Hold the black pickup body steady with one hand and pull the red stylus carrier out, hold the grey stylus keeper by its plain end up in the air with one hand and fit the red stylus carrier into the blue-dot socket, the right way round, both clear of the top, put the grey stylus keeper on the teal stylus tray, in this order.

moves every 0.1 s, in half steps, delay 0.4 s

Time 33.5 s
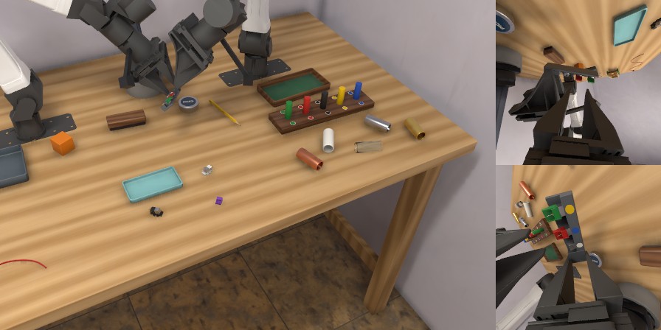C543 R461661481562578509422562492025 L465643469424561477498462407048

L513484498
hold
hold
R510492494504504497500
R510494485508512502500
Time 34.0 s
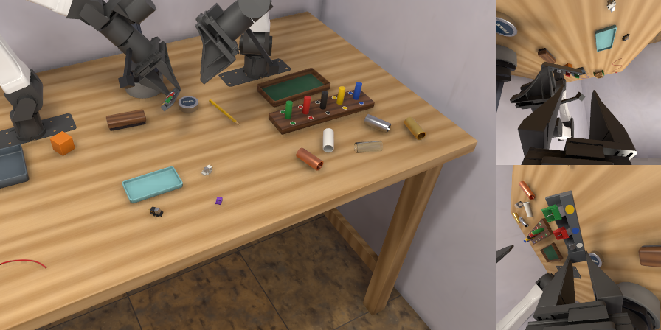C543 R461661481562578509422562492025 L476639467426561470507462408049

R510498472514522507500
R511502458519530512500
R510506451522534514500
R507510447523536516500
R505510446523536516500
R505510446523536516500
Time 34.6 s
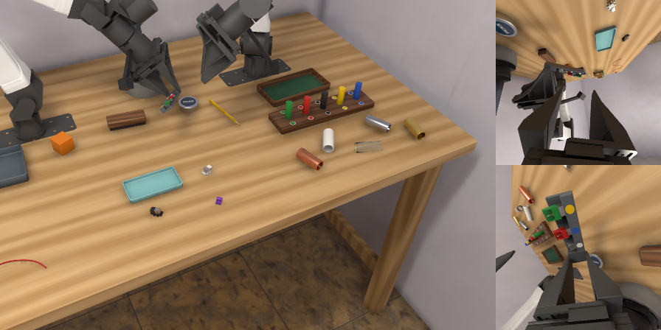C543 R461661478560580508420560500025 L476639467426561470507462408049

R504510448523536516500
R504510448523536516500
R503510447523538516500
R503510447523538516500
R503512447522538518500
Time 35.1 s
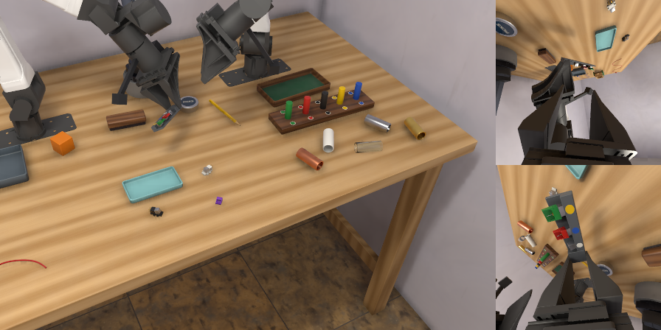C543 R462664467552585506417548530025 L476639467426561470507462408049

R504512448522536518500
R504512448523536516500
R502512449523536516500
R502514449523538516500
R503518450525538517500
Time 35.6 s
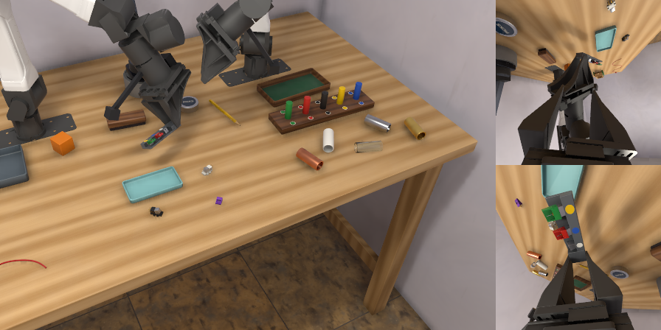C543 R462667456542590508424530558025 L476639467426561470507462408049

R504524448525538517500
R503528447523536516500
R502528454519532515500
R501526462516528513500
R503520472513520509500
